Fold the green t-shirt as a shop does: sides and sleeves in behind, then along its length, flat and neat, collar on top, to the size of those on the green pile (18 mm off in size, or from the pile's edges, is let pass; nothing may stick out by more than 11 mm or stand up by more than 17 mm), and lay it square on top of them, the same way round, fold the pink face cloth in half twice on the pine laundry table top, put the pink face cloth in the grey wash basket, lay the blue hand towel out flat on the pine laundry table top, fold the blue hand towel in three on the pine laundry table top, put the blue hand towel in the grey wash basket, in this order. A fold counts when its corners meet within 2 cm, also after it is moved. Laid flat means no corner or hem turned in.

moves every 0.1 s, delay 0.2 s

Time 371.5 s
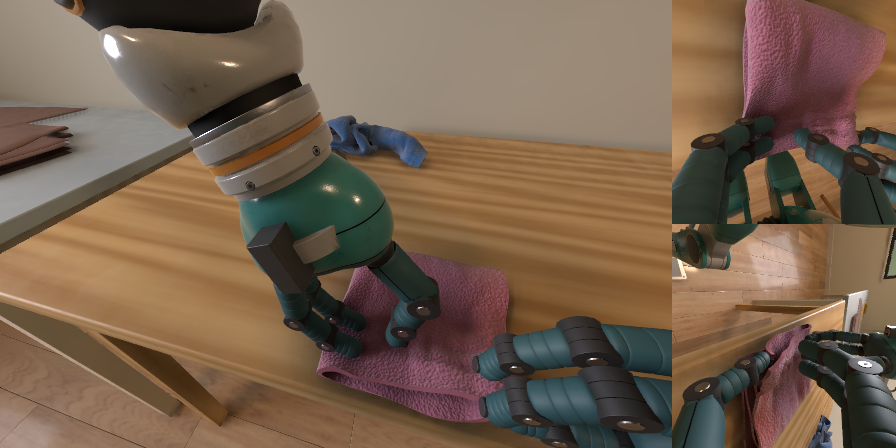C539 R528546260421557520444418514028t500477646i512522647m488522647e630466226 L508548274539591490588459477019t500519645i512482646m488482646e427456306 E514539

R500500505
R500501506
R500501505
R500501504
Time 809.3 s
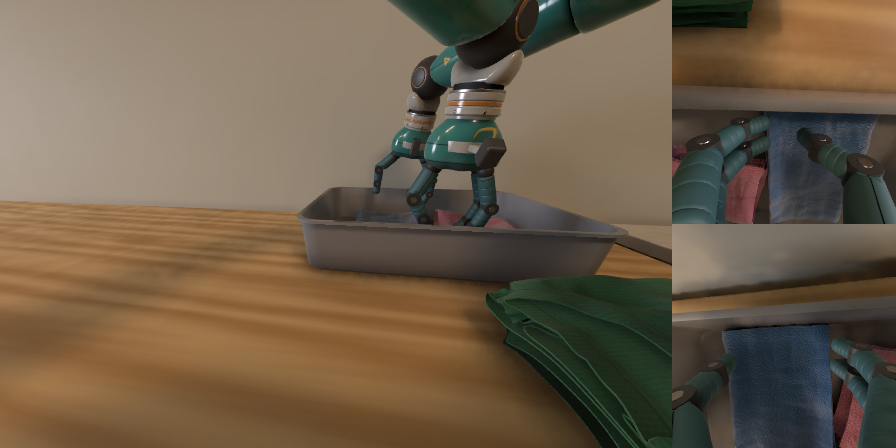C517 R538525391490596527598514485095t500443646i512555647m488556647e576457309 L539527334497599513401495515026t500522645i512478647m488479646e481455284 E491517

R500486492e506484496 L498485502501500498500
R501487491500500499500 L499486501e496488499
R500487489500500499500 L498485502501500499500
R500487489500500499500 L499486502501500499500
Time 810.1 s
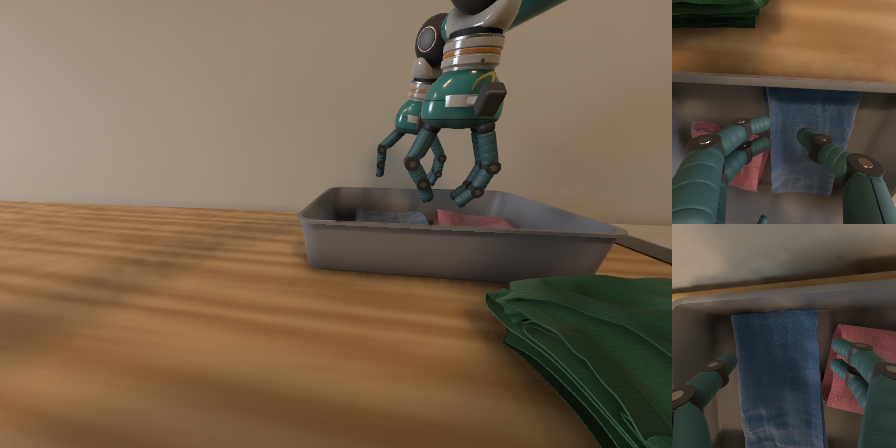C517 R538514383494596529598511485095t500443646i512555647m488556647e583446305 L538514335502599515401500515026t500522645i512479647m488479646e476446284 E491517

L500499500
hold
R500500500
Lt500505500i500496500m500496500
L499502500t500514500i500487500m500487500
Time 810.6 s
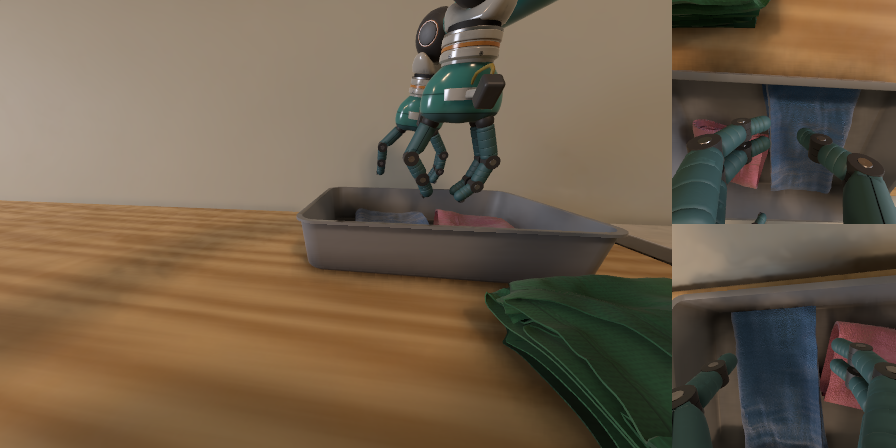C517 R538514383494596529598510485095t500443646i512555647m488556647e583445304 L538514335502599515401500515026t500522645i512479647m488479646e476446284 E491517

L498504500t500515500i500486500m500486500
L496507500499500500500
L495510500t500505500
L494511500498500500500
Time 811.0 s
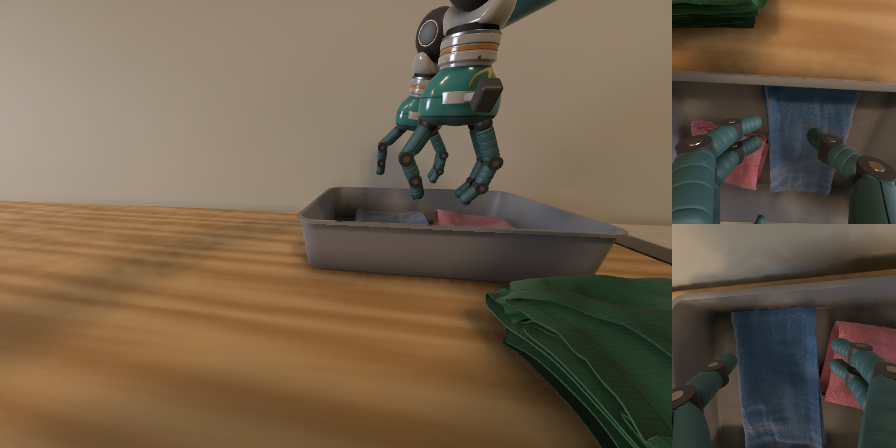C517 R538513383494596529598510485095t500443646i512555647m488556647e583445304 L537515335502599515401500515052t500535645i512466647m488466646e475447284 E491517

L495511500
L496512500499500500500
L496512500498500501500
L497512500
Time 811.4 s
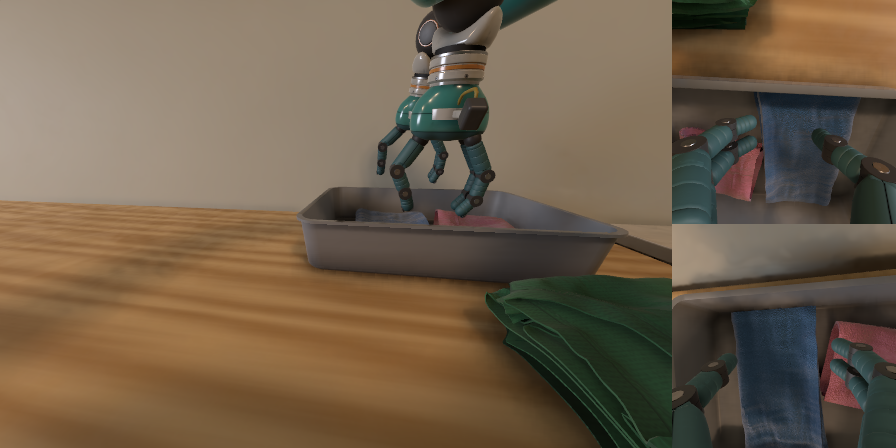C517 R538513383494596529598510485095t500443646i512555647m488556647e583445304 L535520335502599513401500515055t500537645i512465647m488465646e474449286 E491517

L499512499499500500500
L500512499
L500513499
L500513499
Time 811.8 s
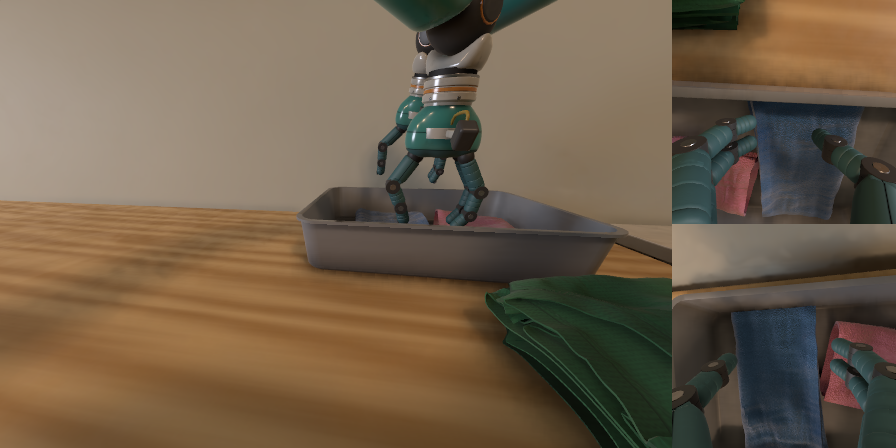C517 R538513383494596529598510485095t500443646i512555647m488556647e583445304 L534526334501599511401500515055t500537645i512465647m488465646e474452286 E491517

L500512499
L500509499
L500506500
L500504500
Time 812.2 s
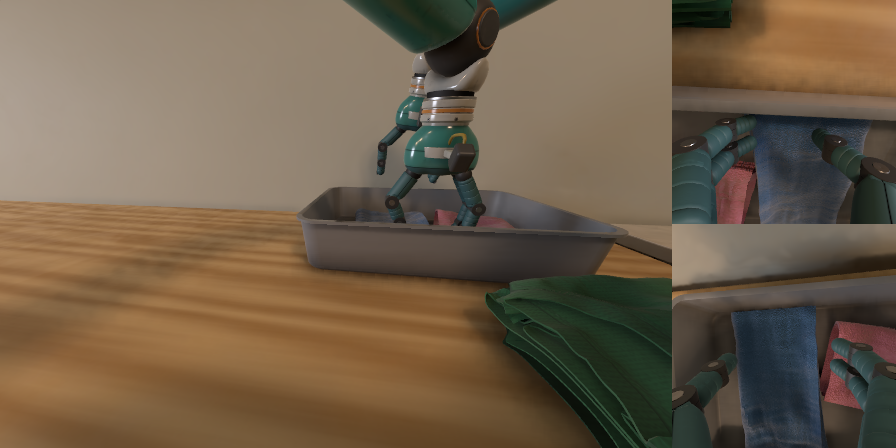C517 R538513383494596529598510485095t500443646i512555647m488556647e583445304 L534531334501599511401500515055t500537645i512465647m488465646e474455287 E491517

L500503500
L501504500
L501505500500500501500
L501506500
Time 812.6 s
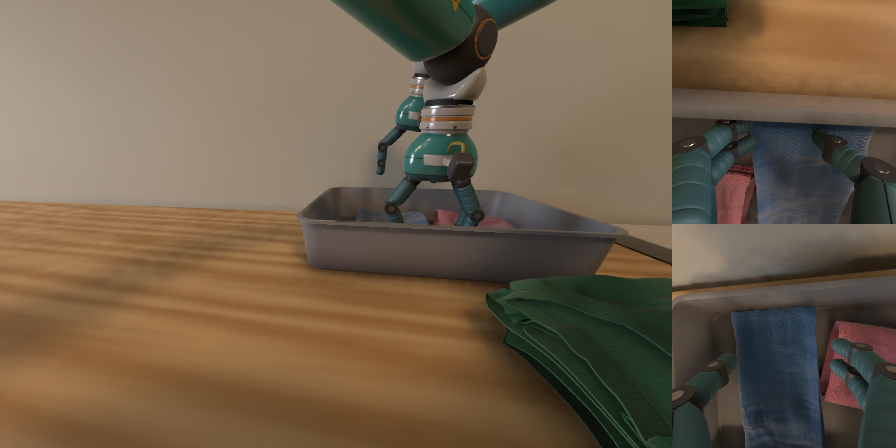C517 R538513383494596529598510485095t500443646i512555647m488556647e583445304 L535533334501599511401500515055t500537645i512465647m488465646e474456287 E491517

L501505500500500501500
L501505500
L502506499500500501500
L503506499
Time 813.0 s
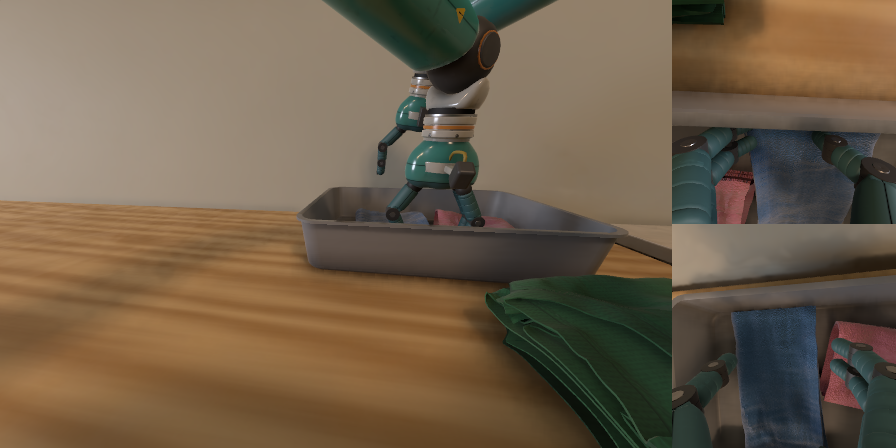C517 R538513383494596529598510485095t500443646i512555647m488556647e583445304 L535535334500599510401498515055t500537645i512465647m488465646e476458286 E491517

L502505500
L501505500500500501500
L502505500
L502505500
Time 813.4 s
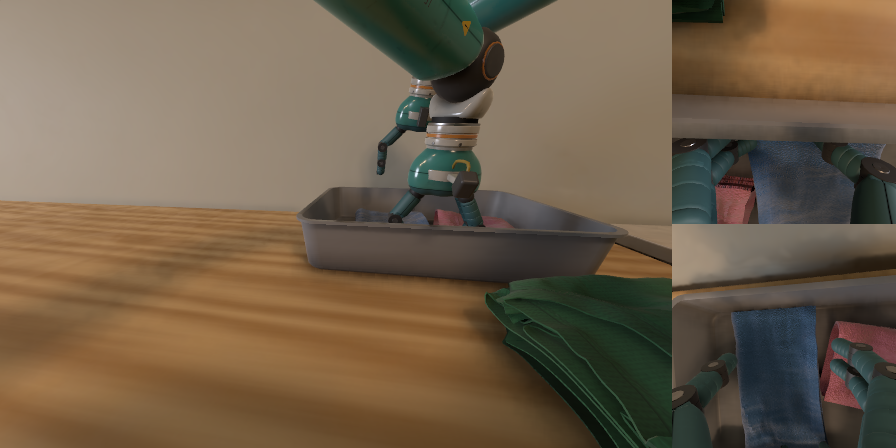C517 R538513383494596529598510485095t500443646i512555647m488556647e583445304 L536537334499599510401497515055t500537645i512465647m488465646e478460286 E491517

Li500499500
L500502500
Lm500499500
Li500498500
hold
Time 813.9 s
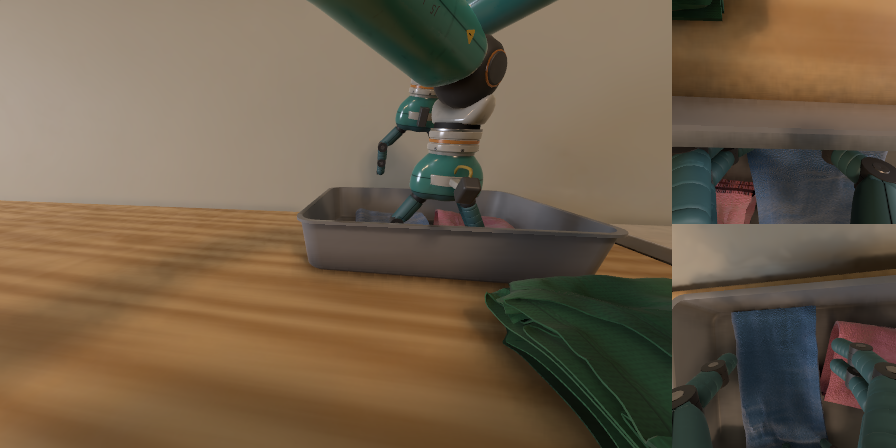C517 R538514383494596529598510485095t500443646i512555647m488556647e583445304 L536538334499599510401497515054t500537645i512466647m488466647e479461285 E491517

Lm500499501
Li500501500m500501500
Li500504502m500504502
hold
Lm500504502
Li500504501m500504501
Li500504501m500505501
Li500504501m500505500
Li500505501m500506500
Li500505501m500506500
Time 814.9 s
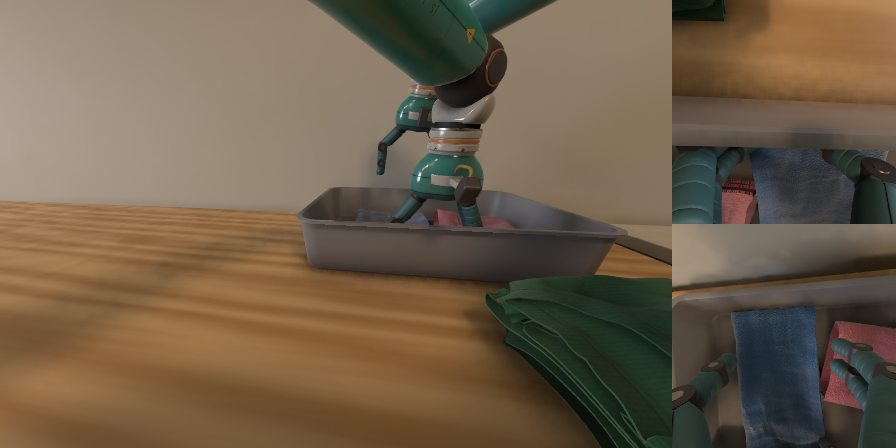C517 R538513383494596529598510485095t500443646i512555647m488556647e583445304 L537538334499599510401497515051t500537645i512469648m488470649e479461285 E491517

Li500505500m500506500
Li500506500m500506500
Li500506500m500506500
Li500506500m500506499
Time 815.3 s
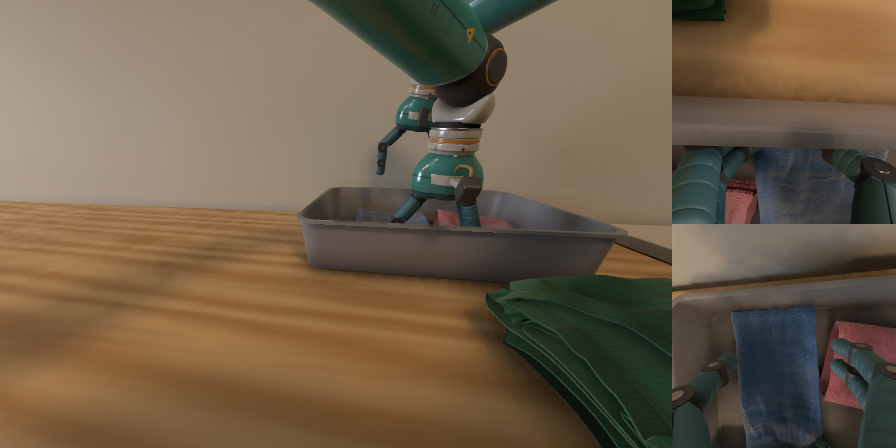C517 R538513383494596529598510485095t500443646i512555647m488556647e583445304 L537538334499599510401498515045t500537645i512475648m488475649e479461285 E491517

Li500506500m500507499
Li500506499m500507499
Li500506499
Li500506499m500506499
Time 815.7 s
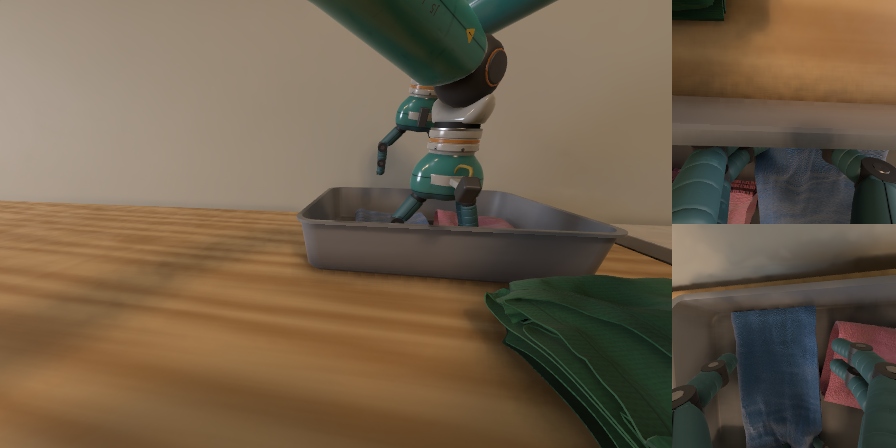C517 R538513383494596529598510485095t500443646i512555647m488556647e583445304 L537538334499599510401497515039t500537645i512481648m488481648e479461285 E491517

Li500506499m500506499
L499502500i500506499m500506499
Li500505499m500506499
Li500504500
